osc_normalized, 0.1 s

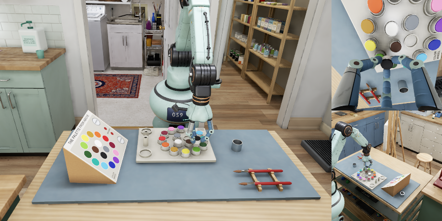R 454 11 84, 1 0 -100, -68 73 -1, 26, tips 0 -20 146, 18 11 146, -18 10 145. Base. Camera 1213 -171 591, -89 7 -45, 6 100 3

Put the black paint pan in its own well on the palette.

[-0.116, -0.029, -0.012, 0.000, 0.002, 0.052, 0.85, 0.000, 0.000, 0.000, 0.000, 0.000, 0.000, 0.000, 0.000, 0.000, 0.000, 0.000, 0.000]
